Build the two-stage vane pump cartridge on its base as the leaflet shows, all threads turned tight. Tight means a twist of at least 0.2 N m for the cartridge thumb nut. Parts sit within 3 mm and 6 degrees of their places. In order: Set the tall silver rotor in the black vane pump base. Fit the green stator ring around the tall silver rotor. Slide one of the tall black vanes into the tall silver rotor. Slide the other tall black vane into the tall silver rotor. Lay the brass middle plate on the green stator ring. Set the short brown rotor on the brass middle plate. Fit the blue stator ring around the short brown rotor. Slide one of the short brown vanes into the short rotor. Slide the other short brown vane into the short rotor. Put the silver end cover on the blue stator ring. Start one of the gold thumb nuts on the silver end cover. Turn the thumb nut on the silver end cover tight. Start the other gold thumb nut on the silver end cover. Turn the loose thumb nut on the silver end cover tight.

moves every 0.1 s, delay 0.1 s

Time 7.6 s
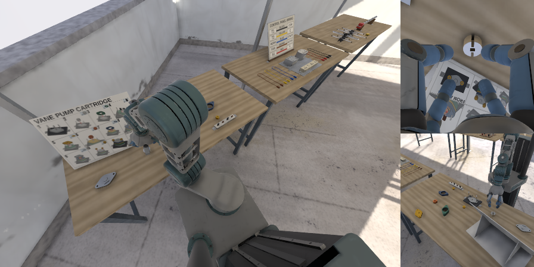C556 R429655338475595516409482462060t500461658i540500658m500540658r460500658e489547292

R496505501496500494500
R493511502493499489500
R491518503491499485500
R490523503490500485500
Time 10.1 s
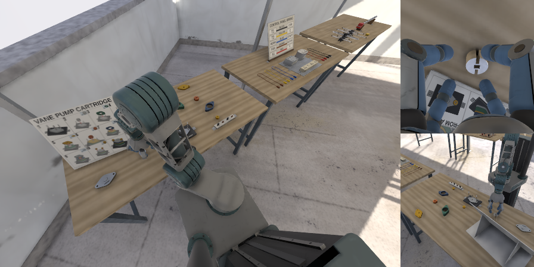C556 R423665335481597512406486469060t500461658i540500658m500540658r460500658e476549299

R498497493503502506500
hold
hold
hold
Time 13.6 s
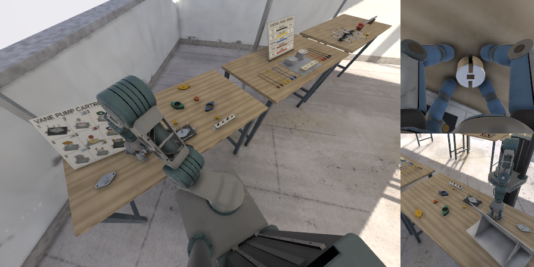C556 R419677335500600500404500471055t500463658i538500658m500538658r463500658e458557310

Rt500506500i495500500m500495500r506500500
Rt500506500i495500500m500495500r506500500
Rt500506500i495500500m500495500
Rt500506500i495500500m500495500r506500500
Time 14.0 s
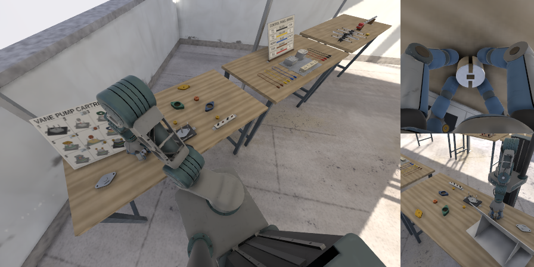C556 R419677335500600500404500471041t500472658i531500658m500532658r470500658e459557310

Rt500506500i495500500m500500499r506500500
Rt500506500i500500499m500501500r506500500
Rt500501500r506500500
Rt500504497i492500497m500491497r506500497
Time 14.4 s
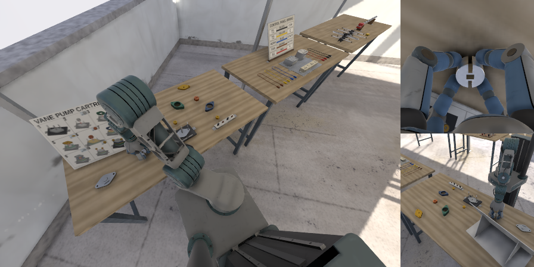C556 R419677335500600500404500471037t500477658i531500658m500533658r475500658e459557310

Rt500509495i483500494m500482493r513500493
Rt500514493i475500490m500475489r520500489
hold
R501497500500501500500
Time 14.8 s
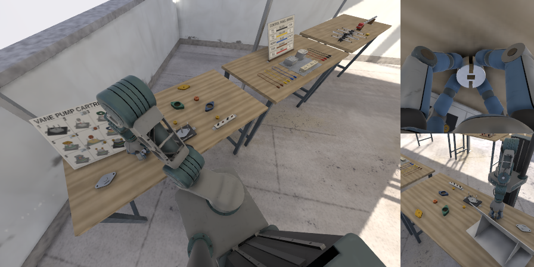C556 R419677335500600500404500471033t500478656i529500657m500531657r477500657e458557310

R501487501501503501500i478501490
R505476503502508504500i477501490m501476490r519501491
R514465507506518512500i477501490m501476490r519501491
R520464510508523518500
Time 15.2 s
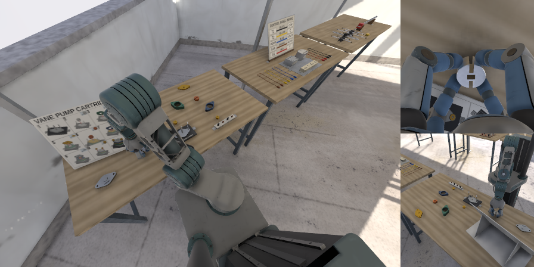C556 R421668337493600505401494485033t500478656i529500657m500530657r477500657e468552304

R517475508506519515500i477501490m501477490r519501490
R511488506503512510500
R507494505502508507500i477501490m501477490r519501491
R508494504502508507500t500512495i477501490m501477490r519501491
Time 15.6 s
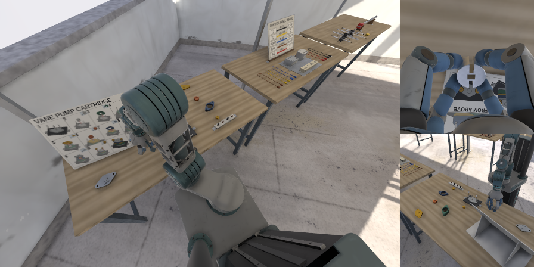C556 R426661340477596514403476505033t500478656i529500657m500530657r477500657e482548297

R509493504502508507500i477501490m501477490r519501491
R508493504502508507500i477502490m502477490r519502491e507499483
R507494504503508506500i477502490m502477490r519502491e497500475
R510493504503510508500i477502490m502477490r519502491e494500471
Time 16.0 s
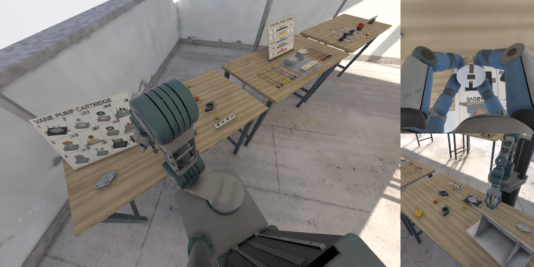C556 R429658342469593521407466515033t500478657i529500657m500530657r477500657e484548290

R515491508502514511500i477502490m502477490r519502491e496500471
R520489511501518513500i477502490m502477490r519502491e498500475
R522489512500521513500i477502490m502477490r519502491e500501480
R527488516497527513500i477502490m502477490r519502491e501501484
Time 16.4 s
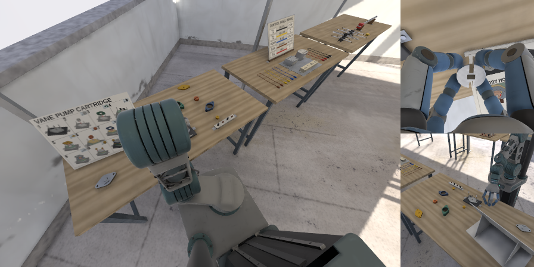C556 R435654345460587529418452532033t500478657i529500657m500530657r477500657e483548281

R534487521492534512500i477502490m502477490r519502491e502501488
R538487523486537507500i477502490m502477490r519502491e502501495
R538488524481537501500i477502490m502476490r519502491
R535490525478536495500i477503490m503476490r519503491
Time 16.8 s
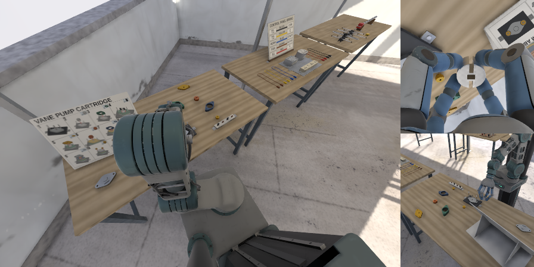C556 R450648355468588534455454577033t500478657i529500657m500530657r477500657e484548278

R534492525476534491500i477503490m503477490r519503491
R534495525476532489500i477503490m503477490r519503491
R535499526477530488500i477503490m503477490r519503491
R532504523482525490500t501511495i477503489m503477489r518503491
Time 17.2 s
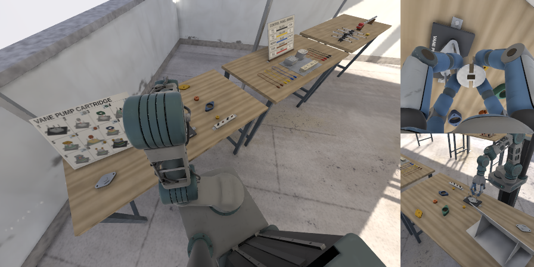C556 R465647365493599511494489599033t500478657i529500657m500530658r477500657e482549295

R527510518488519494500i477503489m503477489r518503491
R516513510495512497500i477503489m503477489r518503491
R506514504i477503489m503477489r518503491
R501509500500501499500i477503489m503477489r518503491
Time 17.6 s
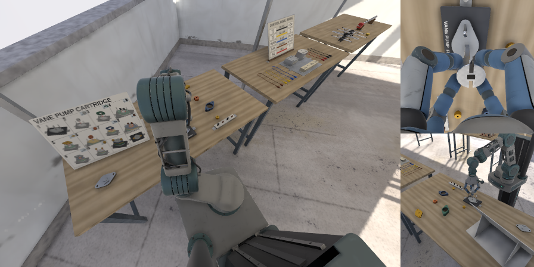C556 R473651370500600500513500599033t500478657i529500657m500530657r477500657e482552306

Ri477503489m503477489r518503491
Ri477503489m503477489r518503491
R500499500i477503489m503477489r518503491
Ri477503489m503477489r518503491
R500500498500500501500i477503489m503477489r518503491
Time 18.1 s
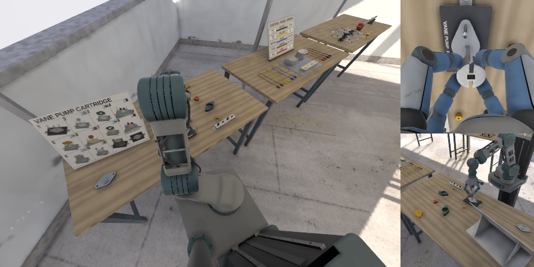C556 R473653370500600500513500599033t500478657i529500657m500530657r477500657e482552307

R499499495501501502500t501511495i477503489m503477489r518503491
R499499494501501502500i477503489m503477489r518503491
R499499496i477503489m503477489r518503491
Ri477503489m503477489r518503491
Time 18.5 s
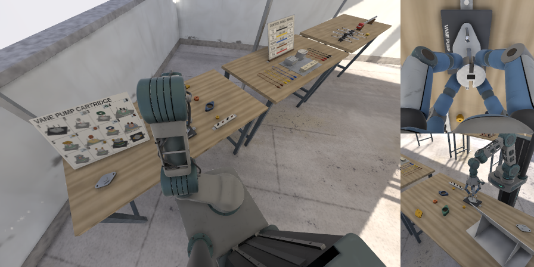C556 R472653368498600501514499599033t500478657i529500657m500530657r477500657e482552305

R500499500i477503489m504477489r517503491
Ri477503489m504476489r517504491
Ri477504489m504476489r517504491
R500500500t501510496i477504489m504476489r517504492
R500501500t501510496i477504489m504476489r517504492
R500503500t501510496i477504489m504476489r517504492
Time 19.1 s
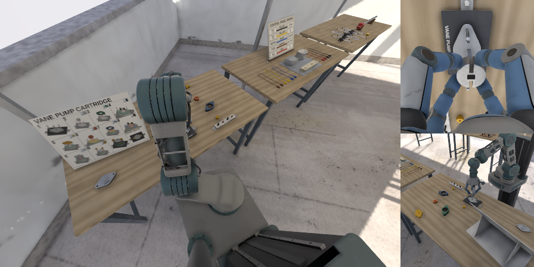C556 R472653368498600501514499599033t500478657i529500657m500530657r477500657e482552305

R500505500t501510496i477504489m504476489r517504492
R501506499t501510496i477504489m504476489r517504492e498505500
R501505499t501510496i477504489m504476489r517504492e498505500
R500504499t501510496i476504489m504476489r517504492e499503501
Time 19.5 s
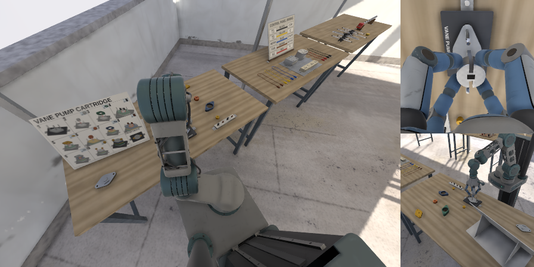C556 R473656368498600501514500599033t500478657i529500657m500530657r477500657e481553306

R500505501t501510496i477504489m504476489r517504492e500500502
R500506500t501510496i477504489m504476489r517504492
R500505499t501510496i477504489m504476489r517504492
R500505500t501510496i476504489m504476489r516504492
